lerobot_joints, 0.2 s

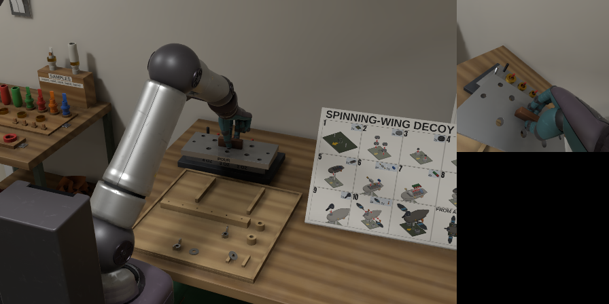R joints 16 39 21 83 -28 23 19, 694 -11 131, 1 0 -100, 100 -2 1, 8, tips 15 33 124, 25 56 126, 7 58 126, -10 43 56, -22 42 51. Torso joints 686. Base. Camera -688 -551 943, 81 32 -49, 36 -93 -1
{"j1.pos": 16.3, "j2.pos": 39.3, "j3.pos": 20.5, "j4.pos": 83.1, "j5.pos": -27.9, "j6.pos": 23.4, "j7.pos": 18.7, "grip.pos": 9, "thumb_x.pos": 14.5, "thumb_y.pos": 33.5, "thumb_z.pos": 124.5, "index_x.pos": 25.4, "index_y.pos": 55.8, "index_z.pos": 126.2, "middle_x.pos": 6.8, "middle_y.pos": 57.7, "middle_z.pos": 125.5, "ring_x.pos": -9.8, "ring_y.pos": 42.9, "ring_z.pos": 55.9, "little_x.pos": -21.8, "little_y.pos": 41.7, "little_z.pos": 51.3, "t1.pos": 686.1, "forward.pos": 0.0, "left.pos": 0.0, "turn_left.pos": 0.0}

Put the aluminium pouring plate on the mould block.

{"j1.pos": 11.9, "j2.pos": 47.2, "j3.pos": 20.5, "j4.pos": 67.9, "j5.pos": -27.9, "j6.pos": 30.0, "j7.pos": 17.7, "grip.pos": 0, "thumb_x.pos": 19.3, "thumb_y.pos": 61.4, "thumb_z.pos": 112.5, "index_x.pos": 21.4, "index_y.pos": 41.6, "index_z.pos": 120.7, "middle_x.pos": 5.0, "middle_y.pos": 46.2, "middle_z.pos": 119.3, "ring_x.pos": -9.9, "ring_y.pos": 43.4, "ring_z.pos": 55.6, "little_x.pos": -21.4, "little_y.pos": 41.7, "little_z.pos": 51.3, "t1.pos": 686.5, "forward.pos": 0.0, "left.pos": 0.0, "turn_left.pos": 0.0}
